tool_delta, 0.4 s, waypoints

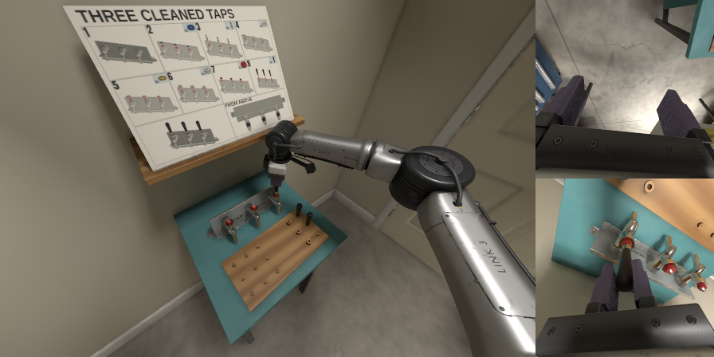R 32 434 445, -4 100 6, -20 5 -98, 21. L -398 250 -10, 0 100 0, 95 0 32, 94. Base. Head -19 44. Camera 1424, 0 69 72, 100 0 0

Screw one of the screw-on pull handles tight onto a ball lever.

R499500500500499606479 L500500500 B500500500
